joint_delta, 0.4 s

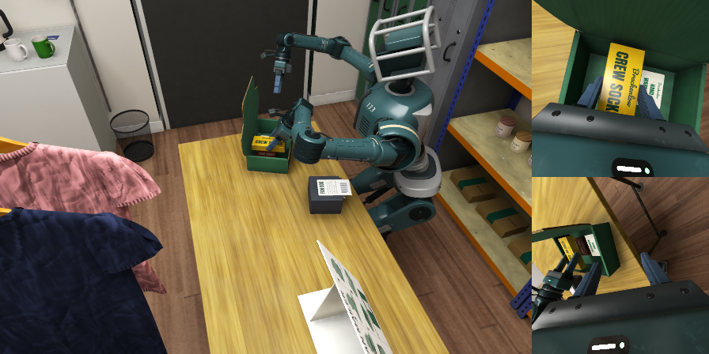R joints 87 53 -67 94 109 -87 44, 493 -196 949, 8 50 -86, 1 -87 -50, 70. L joints 111 29 -106 118 -113 77 -85, 478 75 881, 57 1 -82, 2 -100 0, 59. Torso joints 250. Base. Camera 270 1274 1884, 14 -70 -70, -98 -17 -2

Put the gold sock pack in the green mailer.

R500500500499500500500500 L470489460503446475537498 B500500500
